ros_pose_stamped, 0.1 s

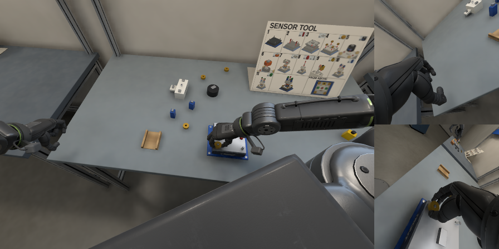R 301 -229 61, 0 0 -100, 57 82 0, 19, tips 13 23 104, 21 55 105, 5 55 105, -8 36 47, -18 35 42. L 491 256 132, 0 0 -100, -92 40 0, 20, tips 14 -17 90, 14 -62 92, 5 -36 62, -8 -34 55, -18 -32 50. Base. Head -23 57. Camera 117 -27 585, 50 -21 -84, -39 -92 0
right_pose: {position: {x: 0.3012, y: -0.2294, z: 0.0608}, orientation: {x: -0.300, y: -0.954, z: 0.001, w: 0.001}}
right_gripper: {position: 0.0191}
right_thumb: {thumb_x: 0.0126, thumb_y: 0.0234, thumb_z: 0.1040}
right_index: {index_x: 0.0210, index_y: 0.0549, index_z: 0.1049}
right_middle: {middle_x: 0.0052, middle_y: 0.0553, middle_z: 0.1052}
right_ring: {ring_x: -0.0084, ring_y: 0.0355, ring_z: 0.0468}
right_little: {little_x: -0.0183, little_y: 0.0351, little_z: 0.0424}
left_pose: {position: {x: 0.4913, y: 0.2564, z: 0.1317}, orientation: {x: -0.547, y: 0.837, z: 0.000, w: 0.000}}
left_gripper: {position: 0.0196}
left_thumb: {thumb_x: 0.0137, thumb_y: -0.0169, thumb_z: 0.0901}
left_index: {index_x: 0.0139, index_y: -0.0620, index_z: 0.0916}
left_middle: {middle_x: 0.0053, middle_y: -0.0363, middle_z: 0.0620}
left_ring: {ring_x: -0.0085, ring_y: -0.0340, ring_z: 0.0552}
left_little: {little_x: -0.0180, little_y: -0.0324, little_z: 0.0496}
base: {forward: 0.0000, left: 0.0000, turn_left: 0.000}
head: {pan: -0.399, tilt: 0.998}

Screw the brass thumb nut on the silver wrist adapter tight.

right_pose: {position: {x: 0.3020, y: -0.2293, z: 0.0604}, orientation: {x: -0.297, y: -0.955, z: 0.001, w: 0.001}}
right_gripper: {position: 0.0203}
right_thumb: {thumb_x: 0.0125, thumb_y: 0.0221, thumb_z: 0.1042}
right_index: {index_x: 0.0207, index_y: 0.0562, index_z: 0.1051}
right_middle: {middle_x: 0.0057, middle_y: 0.0565, middle_z: 0.1054}
right_ring: {ring_x: -0.0086, ring_y: 0.0358, ring_z: 0.0466}
right_little: {little_x: -0.0178, little_y: 0.0344, little_z: 0.0430}
left_pose: {position: {x: 0.4914, y: 0.2564, z: 0.1317}, orientation: {x: -0.547, y: 0.837, z: 0.000, w: 0.001}}
left_gripper: {position: 0.0203}
left_thumb: {thumb_x: 0.0136, thumb_y: -0.0161, thumb_z: 0.0906}
left_index: {index_x: 0.0146, index_y: -0.0618, index_z: 0.0913}
left_middle: {middle_x: 0.0053, middle_y: -0.0363, middle_z: 0.0622}
left_ring: {ring_x: -0.0086, ring_y: -0.0340, ring_z: 0.0550}
left_little: {little_x: -0.0175, little_y: -0.0324, little_z: 0.0490}
base: {forward: -0.0001, left: 0.0000, turn_left: 0.000}
